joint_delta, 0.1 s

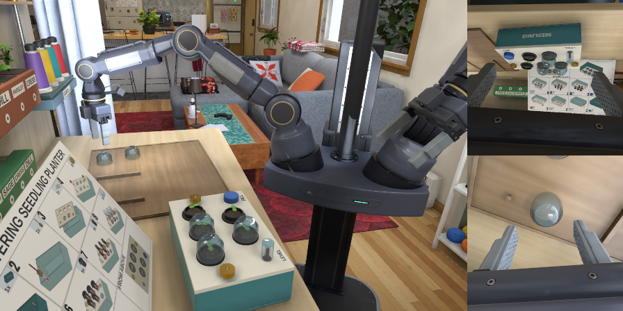R joints 77 38 12 48 -14 75 -43, 221 -764 958, 1 0 -100, 42 91 0, 64. L joints -2 -2 8 118 23 47 -72, 386 86 1123, 28 -62 -74, 91 40 0, 110. Torso joints 527. Base. Camera 1045 -21 1364, -86 -29 -41, -33 94 2

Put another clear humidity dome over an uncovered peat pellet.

R500503499505500492501500 L500500500500501500500500 B500500500
